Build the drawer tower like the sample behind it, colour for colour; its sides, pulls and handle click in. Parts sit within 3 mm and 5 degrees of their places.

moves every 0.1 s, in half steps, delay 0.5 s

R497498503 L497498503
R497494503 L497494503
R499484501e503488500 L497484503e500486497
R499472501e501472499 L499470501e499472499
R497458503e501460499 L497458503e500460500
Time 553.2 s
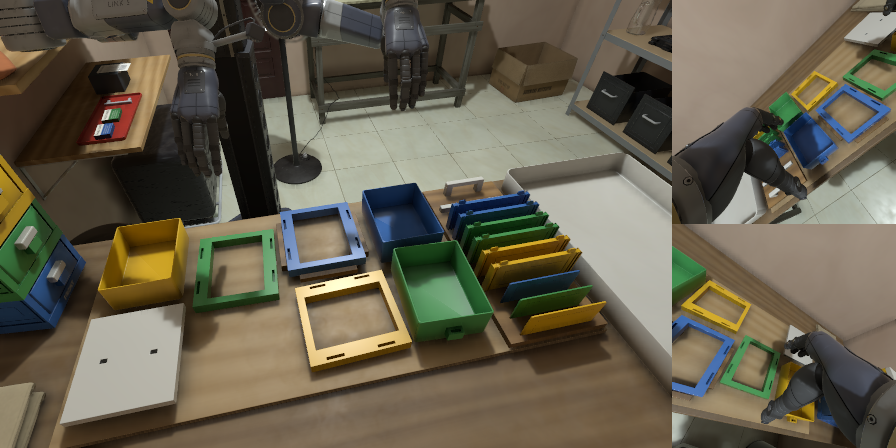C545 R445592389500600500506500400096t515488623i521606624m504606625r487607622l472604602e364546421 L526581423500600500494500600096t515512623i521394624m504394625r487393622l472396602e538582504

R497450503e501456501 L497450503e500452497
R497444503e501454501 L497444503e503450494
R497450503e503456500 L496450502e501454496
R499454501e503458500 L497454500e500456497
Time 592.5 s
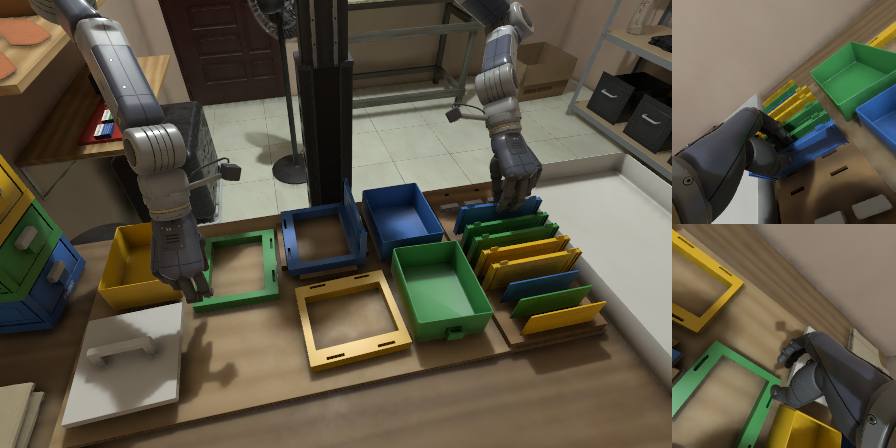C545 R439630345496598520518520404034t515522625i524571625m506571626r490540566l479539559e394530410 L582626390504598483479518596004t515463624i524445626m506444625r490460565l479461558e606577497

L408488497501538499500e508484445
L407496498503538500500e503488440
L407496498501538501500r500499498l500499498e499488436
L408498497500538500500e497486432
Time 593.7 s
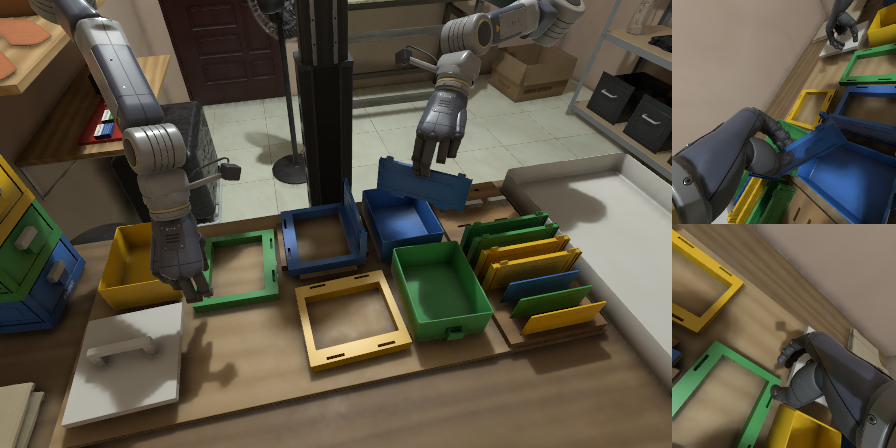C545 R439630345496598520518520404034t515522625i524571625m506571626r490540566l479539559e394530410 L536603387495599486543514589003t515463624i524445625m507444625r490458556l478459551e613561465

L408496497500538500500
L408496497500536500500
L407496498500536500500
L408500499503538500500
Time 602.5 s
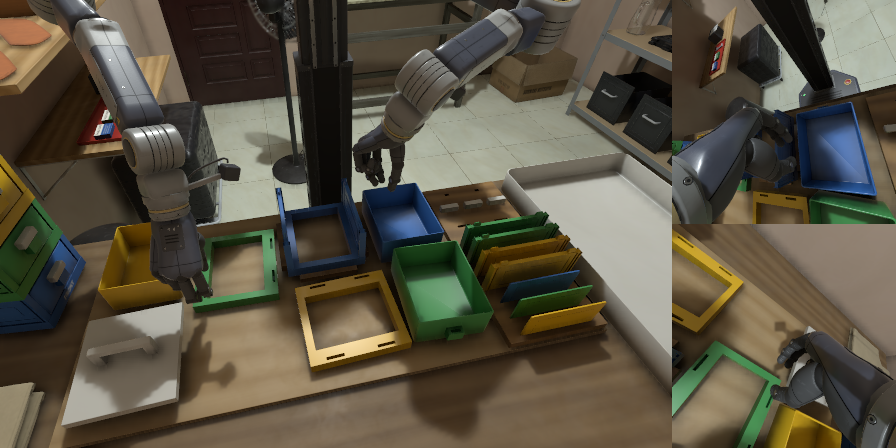C545 R439630345496598520518520404034t515522625i524571625m506571626r490540566l479539559e393530410 L522613393508598482557480420022t515472624i524435626m506434625r490459566l479461560e588550425

L510562539497518497500
L505554521
L503536508499502499500
L501516501
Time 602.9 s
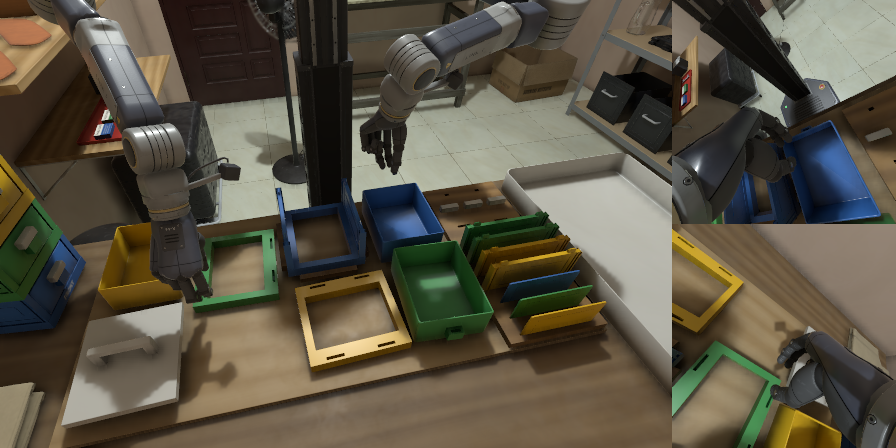C545 R439630345496598520518520404034t515522625i524571625m506571626r490540566l479539559e393530410 L526616409507596474532473409022t515472624i524435626m506434625r490459566l479461560e594550430

L500504503
hold
hold
hold
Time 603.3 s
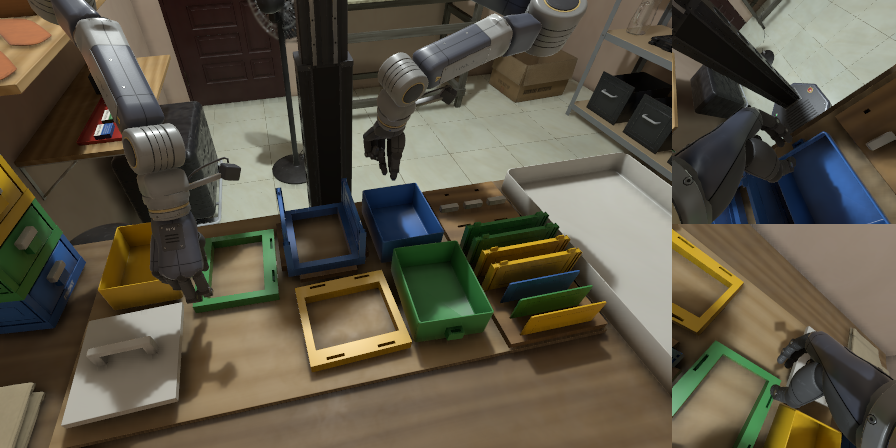C545 R439630345496598520518520404034t515522625i524571625m506571626r490540566l479539559e394530410 L528627416506596471520471407022t515472624i524435626m506434625r490459566l479461560e596554432

hold
L501500501
L500500500
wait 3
L500510506501502501500
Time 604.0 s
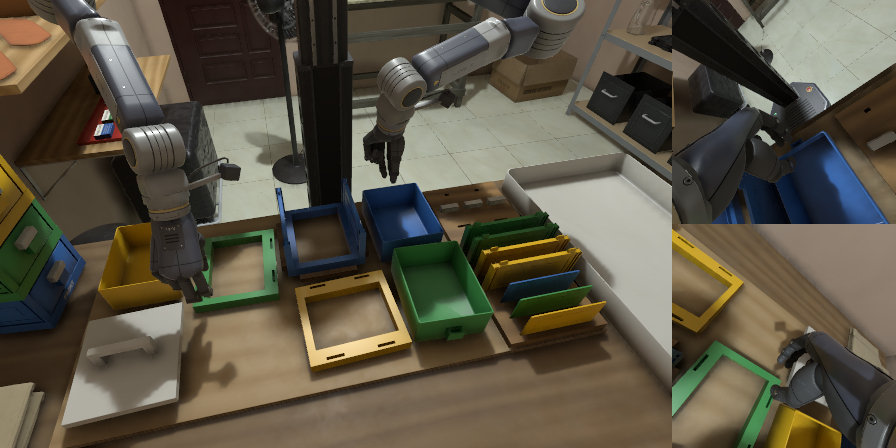C545 R439630345496598520518520404034t515522625i524571625m506571626r490540566l479539559e394530410 L528628416506595471520470407022t515472624i524435626m506434625r490459566l479461560e595555432

L500522506
L502530504
L501534501
L501532501500500500500
L500526503
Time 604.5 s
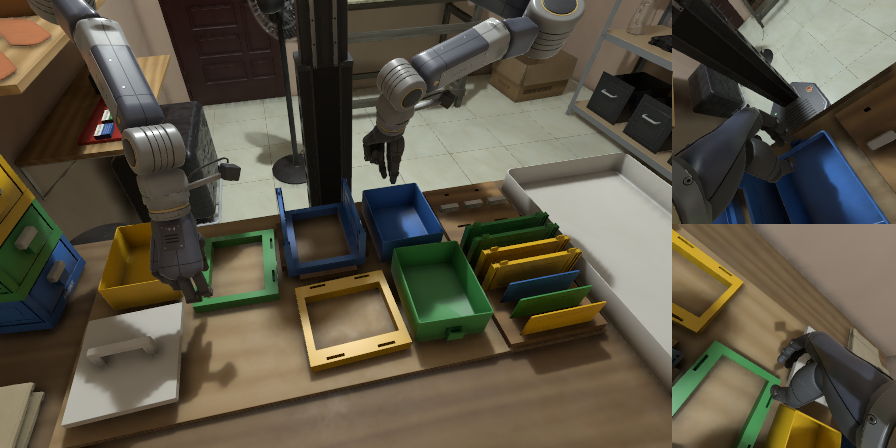C545 R439630345496598520518520404034t515522625i524571625m506571626r490540566l479539559e394530410 L528628416506595471520470407022t515472624i524435626m506434625r490459566l479461560e595555432

L500514503
hold
hold
Lt500496500i500506499m500503500
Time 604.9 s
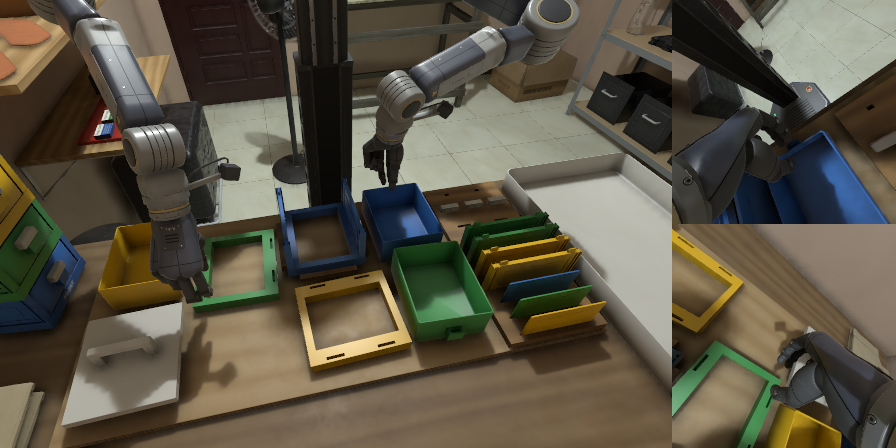C545 R439630345496598520518520404034t515522625i524571625m506571626r490540566l479539559e394530410 L528634416505596471520471406022t515472624i524435626m506434625r490459566l479461560e594558433

Lm500504500
Lt500496500i500506500m500504500
Lt500496500i500504500m500504500
Li500504500m500504500
Lt500496500i500505500m500504500
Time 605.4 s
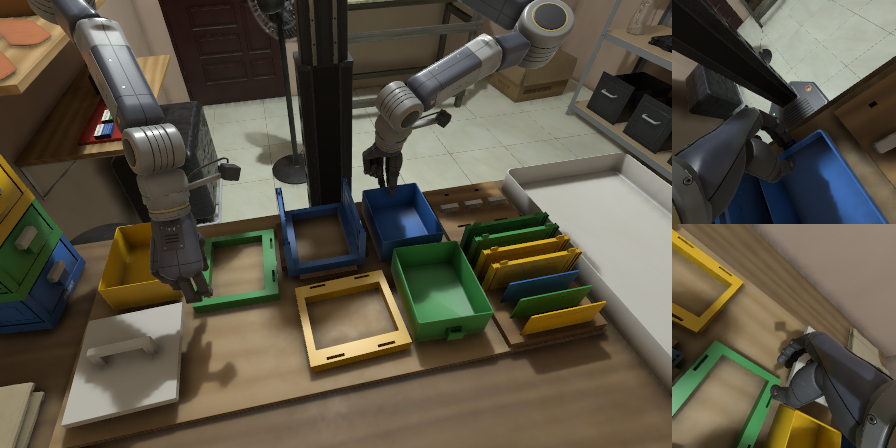C545 R439630345496598520518520404034t515522625i524571625m506571626r490540566l479539559e394530410 L528638416505596472520471406022t515472624i524435626m506434625r490459566l479461560e593560433

Lt500496500i500505500m500504500
Lt500496500i500505500m500505500
Lt500496500i500503500m500505500
Lt500501500i499500500m500505500
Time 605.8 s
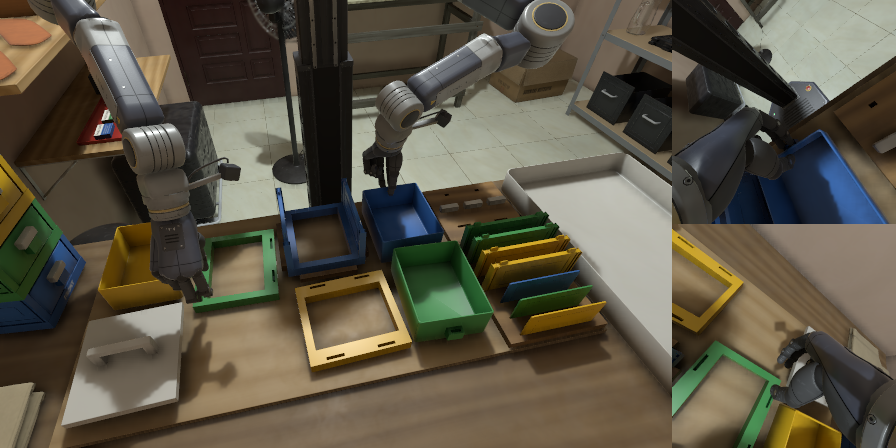C545 R439630345496598520518520404034t515522625i524571625m506571626r490540566l479539559e394530410 L528638416505596472520471406012t515467624i524442625m506439625r490459566l479461560e593560433

Lt500495498i499504498m500501499
Lt501486495i498508497m499504497r500500498l500500498
Lt502478492i497511496m499507496r500500497
Lt502477491i497511496m499508496l501500497
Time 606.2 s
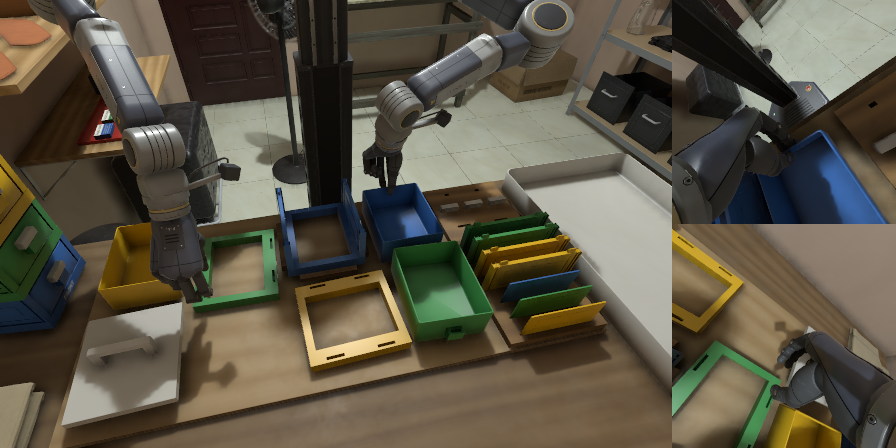C545 R439630345496598520518520404034t515522625i524571625m506571626r490540566l479539559e394530410 L528638416505596472520471406003t515464624i524447626m506444625r490459566l479461560e593560433

L500496503i497512495r499500497
L500488503i497512495r499500497l501500497e500488494
L500474503
L501452501r500500497l500500498
L500430503t503478491m500508496l500500498
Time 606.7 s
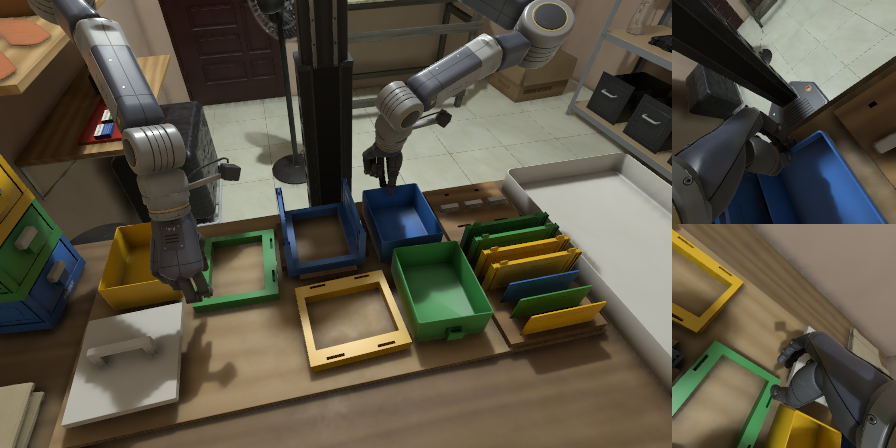C545 R439630345496598520518520404034t515522625i524571625m506571626r490540566l479539559e394530410 L528638416505596472520471406000t515462624i524448626m506448624r491459564l479461558e593560433

L501410501
L500398503r500499498l500499498e511450488
L497398503e507448487
L489404503e498456485
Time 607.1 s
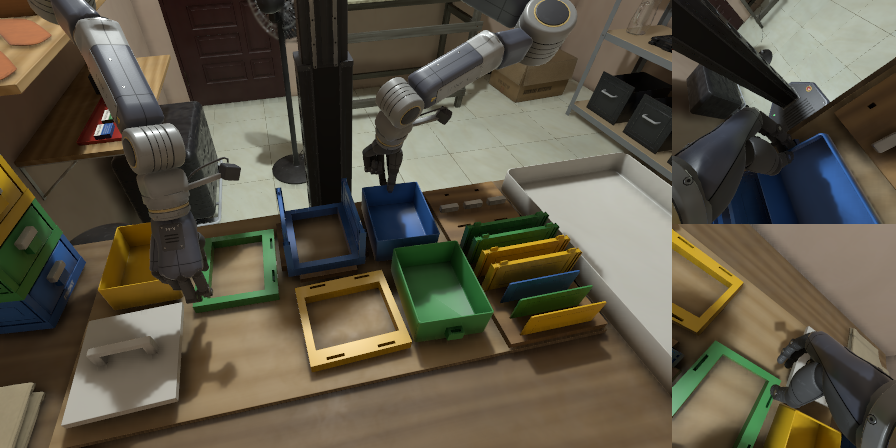C545 R439630345496598520518520404034t515522625i524571625m506571626r490540566l479539559e394530410 L528635416506596472520471406000t515462624i524449625m506447624r490460561l479461555e594558433

L465426503499500501500r500499498l500499499e478470474
L438450502499500504500e456482462
L415472500497500506500e436492454
L402486500497500506500r500498499l500499499e427504455
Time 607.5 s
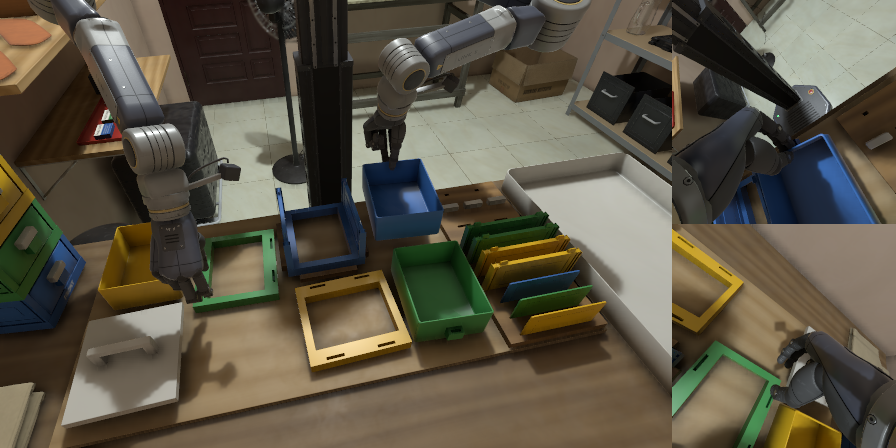C545 R439630345496598520518520404034t515522625i524571625m506571626r490540566l479539559e394530410 L528617416505596472520471406000t515462624i524449625m507447624r490460559l479460553e596550431

L398492501497500506500e418502456
L397492503498500509500e417504464
L402496502496500507500e421502471
L415504503497500506500e430504479
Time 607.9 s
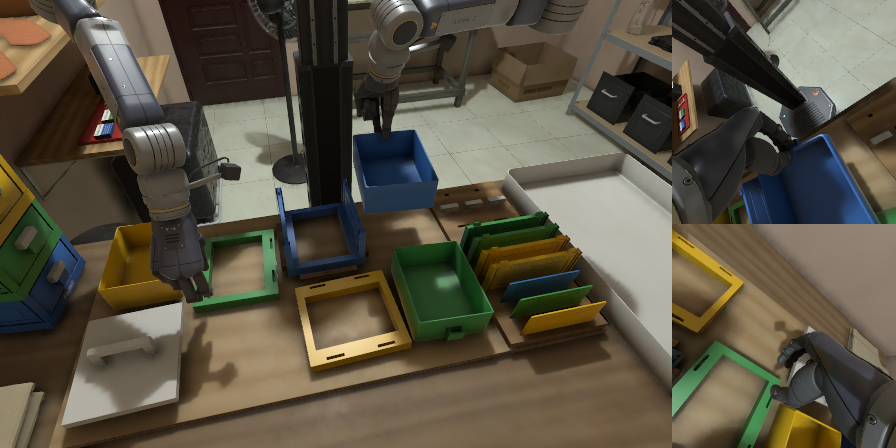C545 R439630345496598520518520404034t515522625i524571625m506571626r490540566l479539559e394530410 L520601416504596472520471406000t515462624i524449625m507447624r490458556l478459551e592543426

L441524502497500506500e447514489
L465542503e472524498
L486540503e487522502
L497526503e497514503
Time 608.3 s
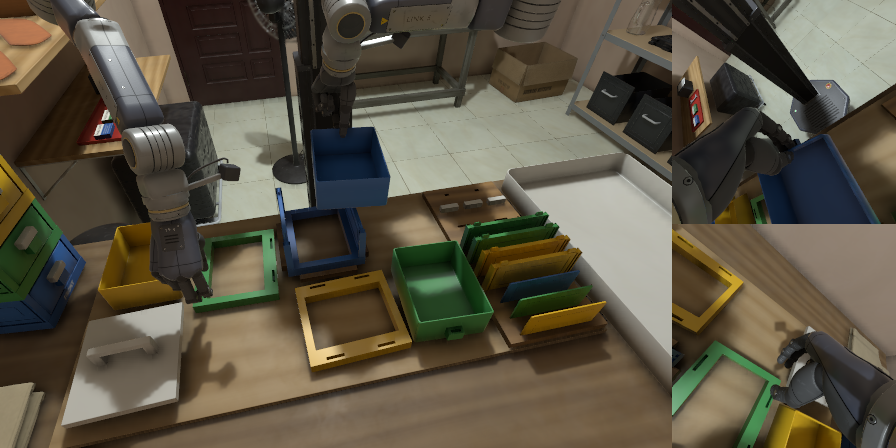C545 R439630345496598520518520404034t515522625i524571625m506571626r490540566l479539559e394530410 L498599416500596471521471407000t515462624i524449625m507447624r490457555l478458550e575543417

L503516503e500510503
L503510503e501504501
hold
hold
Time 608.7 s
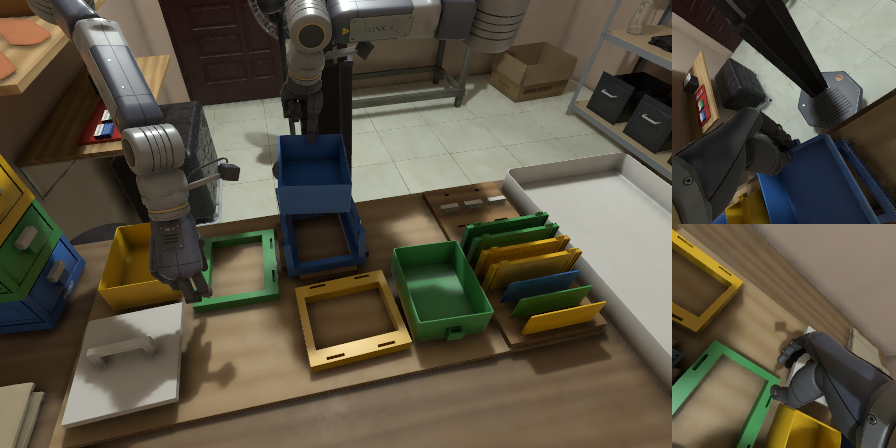C545 R439630345496598520518520404034t515522625i524571625m506571626r490540566l479539559e394530410 L483604416497595470522471407000t515462624i524449625m507447624r490457555l478458550e563546414

L501498501
hold
Lt504477491i497510496
L502498504499496501500
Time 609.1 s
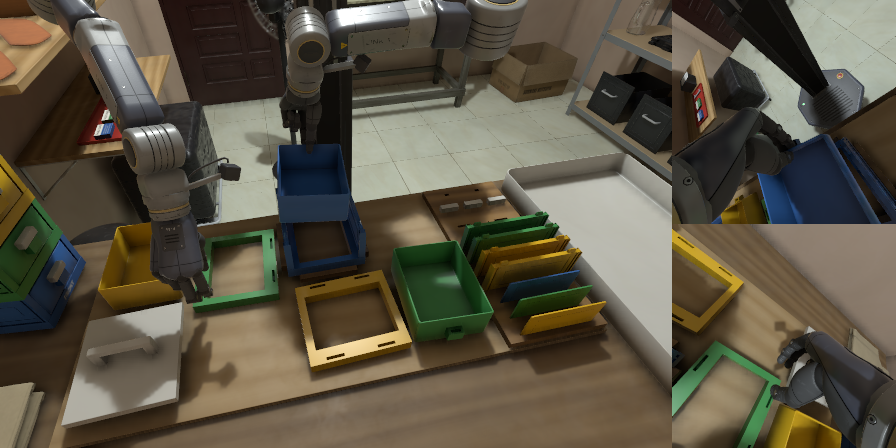C545 R439630345496598520518520404034t515522625i524571625m506571626r490540566l479539559e394530410 L483608416496595470522471407000t515462624i524449625m507447624r490457555l478458550e562548414

L502498504497494503500
L500498506496492504500
L500498506497490506500
L502500504499490504500
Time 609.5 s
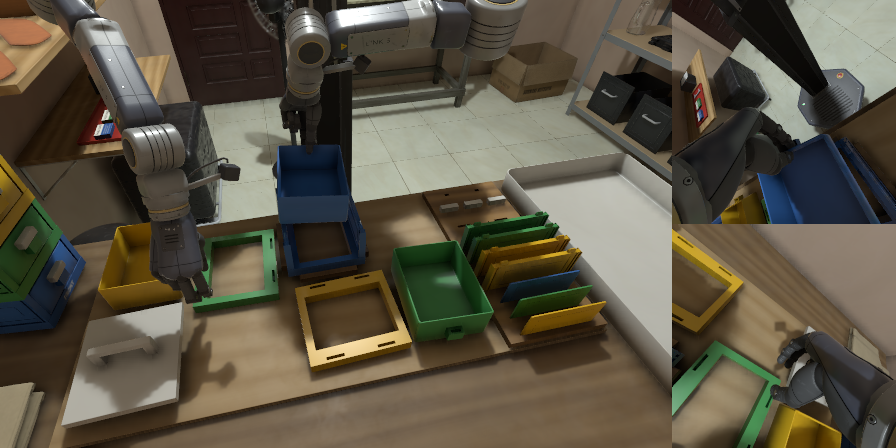C545 R439630345496598520518520404034t515522625i524571625m506571626r490540566l479539559e394530410 L483608416496595470522471407000t515462624i524449625m507447624r490457555l478458550e562548414

L500500503497492503500
L500498503
hold
hold
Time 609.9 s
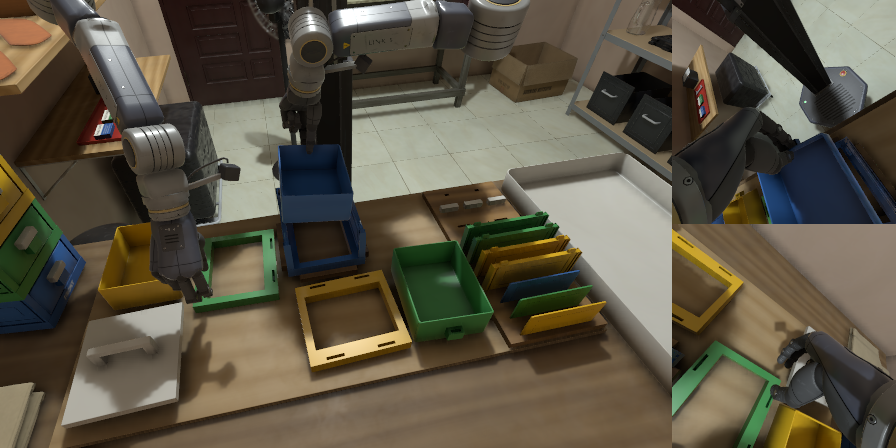C545 R439630345496598520518520404034t515522625i524571625m506571626r490540566l479539559e394530410 L482608416496595468527470408000t515461624i525449626m507447625r490457555l478458550e564549414

hold
L501498501499502499500
L501502501
L502510504
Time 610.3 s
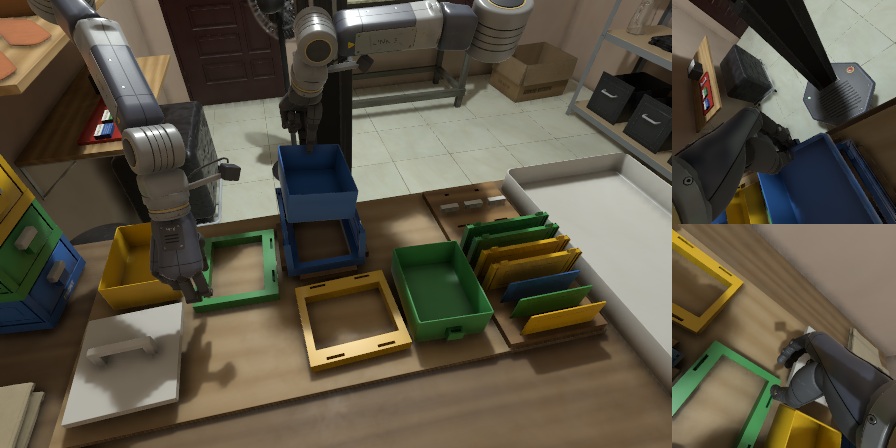C545 R439630345496598520518520404034t515522625i524571625m506571626r490540566l479539559e394530410 L482609416495594467532470410000t515461624i525449626m507447625r490457555l478458550e565550415

L502518504
L503524503
L506518503
L509508505500500500500
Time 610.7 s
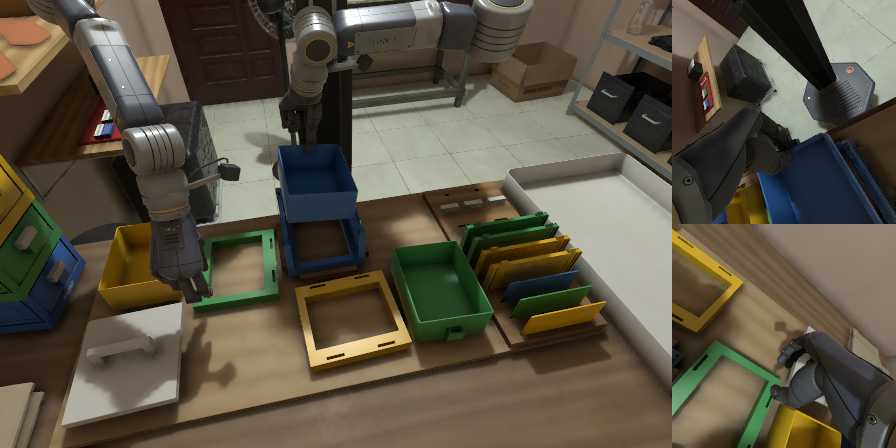C545 R439630345496598520518520404034t515522625i524571625m506571626r490540566l479539559e394530410 L482608416496594467532470410000t515461624i525449626m507447625r490457555l478458550e565550415

L504504504500502494500
L497506503501502490500
L492510500502500486500
L492518500502500486500e461492492
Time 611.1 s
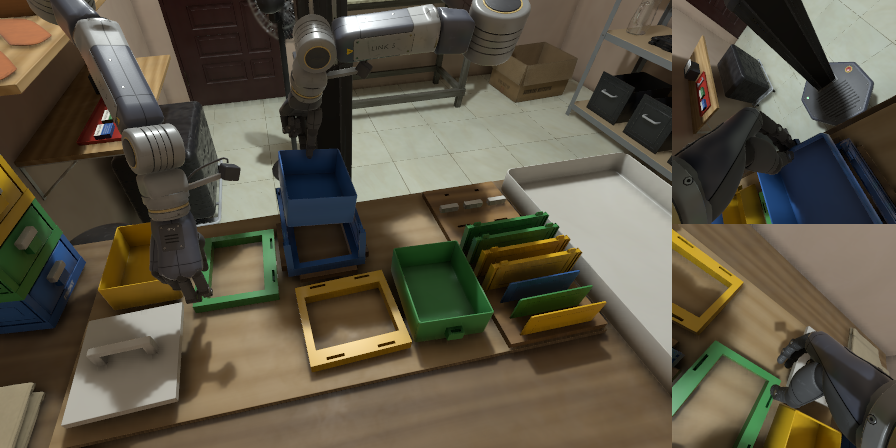C545 R439630345496598520518520404034t515522625i524571625m506571626r490540566l479539559e394530410 L482612416496594467531470410000t515461624i525449626m507447625r490457555l478458550e565552415

L494526500500500492500
L499534501
L500540503
L502544504500500500500
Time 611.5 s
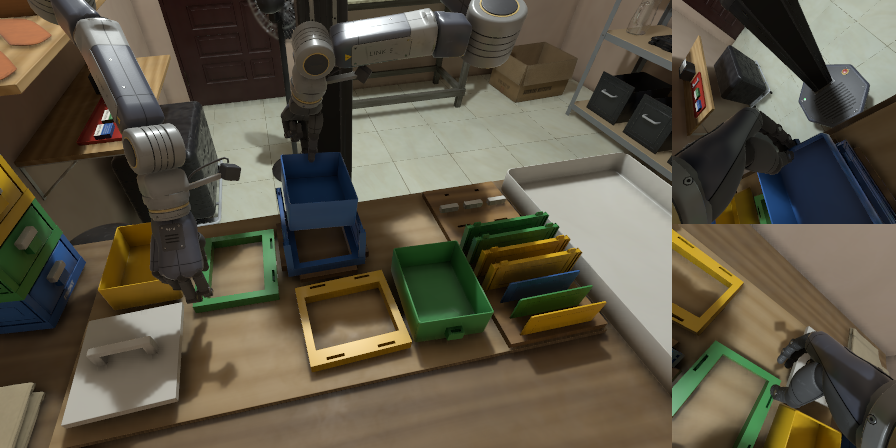C545 R439630345496598520518520404034t515522625i524571625m506571626r490540566l479539559e394530410 L483614416499595468530470409000t515461624i525449626m507447625r490457555l478458550e563552415

L501538501
L500530503
L501518501500500500500
L503508503501500501500
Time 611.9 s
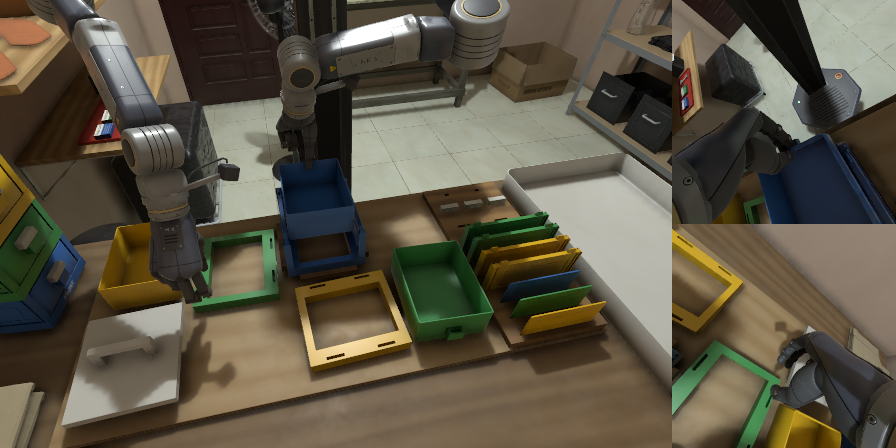C545 R439630345496598520518520404034t515522625i524571625m506571626r490540566l479539559e394530410 L481620416506595469528469409000t515461624i525449626m507447625r490457555l478458550e557553415

hold
hold
hold
L501500501500500500500t502489496i498506498m499505498
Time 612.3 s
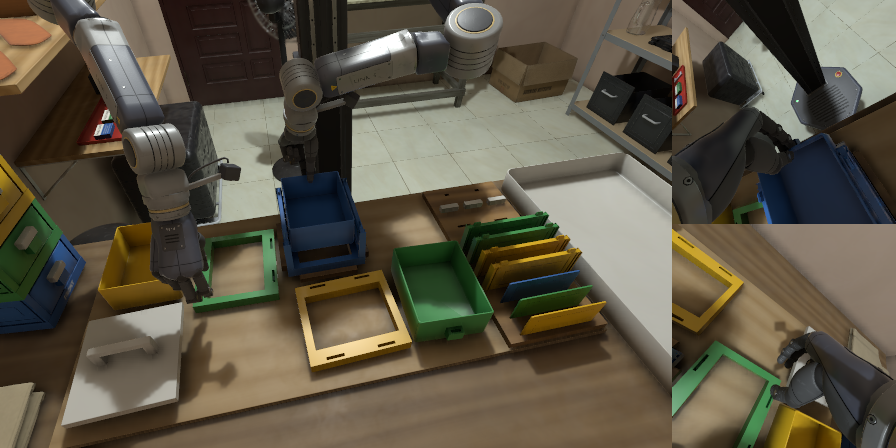C545 R439630345496598520518520404034t515522625i524571625m506571626r490540566l479539559e394530410 L481629416506595469528469409000t515461624i525449626m507447625r490457555l478458550e556557416

Lt500499500i500501500m500501500e497496497
Lt500501500i500499500m500499500
Lt500502500i500497500m500497500
Lt500503499i500496499m500496499
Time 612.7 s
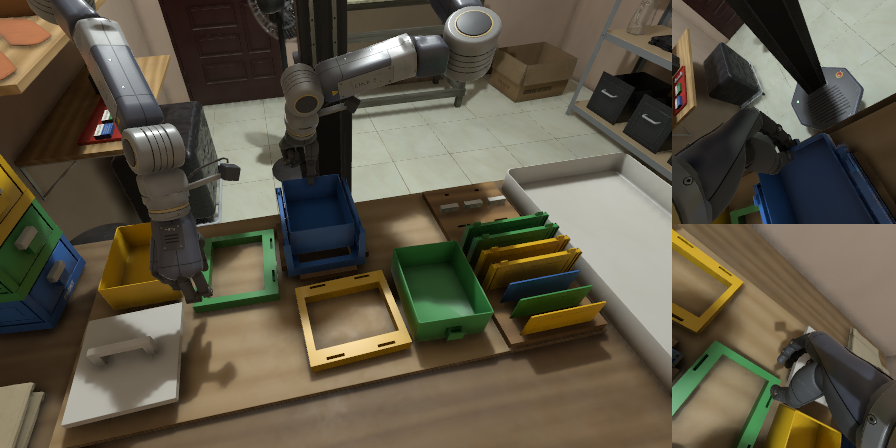C545 R439630345496598520518520404034t515522625i524571625m506571626r490540566l479539559e394530410 L482630416505595470528470409000t515461624i525449626m507447625r490457555l478458550e556558416

Lt500507500i500489500m500492500r500501502l500501501
Lt500506500i499491500r500504504l501502505
Lt500502500i499494500m499496501r500501505l500502504
Lr500501503l501502506
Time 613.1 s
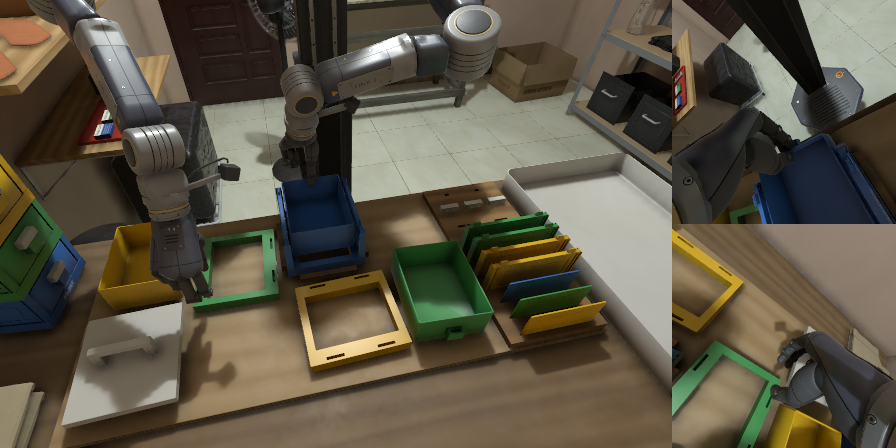C545 R439630345496598520518520404034t515522625i524571625m506571626r490540566l479539559e394530410 L482630416505595471528470409001t515464625i525448626m507446625r490457555l478458550e556558416

Lr499499505
L500490503l501500504
L500478503l500500502
L503458503r500500502
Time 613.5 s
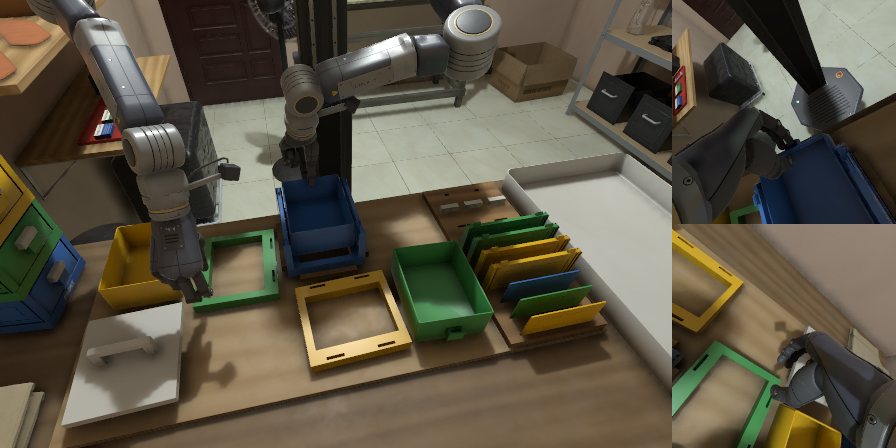C545 R439630345496598520518520404034t515522625i524571625m506571626r490540566l479539559e394530410 L482630416505595471528470409013t515468624i525441626m507440625r490457556l478459551e556558416

L503438503e507468490
L508420497500494500500e515460490
L522406488501482501500r500501501e534458493
L537420480502470504500e554468501
